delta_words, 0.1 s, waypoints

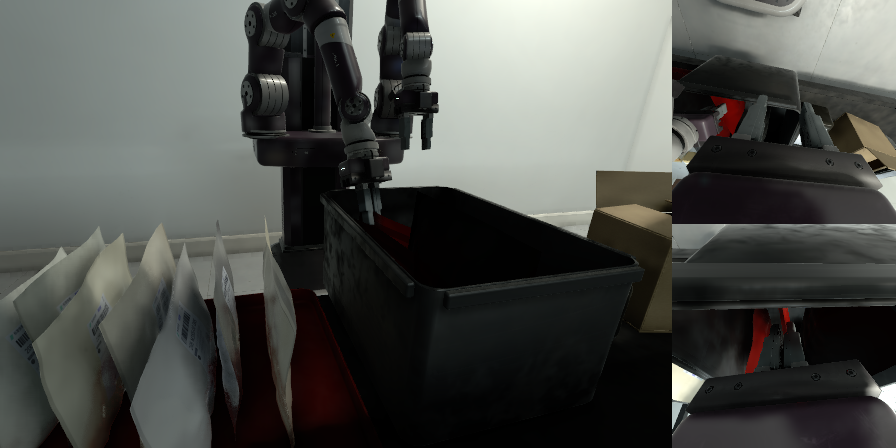R 80 216 668, 17 93 -32, 89 -1 46, 8. L 198 84 860, 5 98 -19, 96 0 28, 47. Camera 394, 1 32 95, 100 -3 0

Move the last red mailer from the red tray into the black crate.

R down 1 tipaway 0 open 13 L right 0 tipaway 0
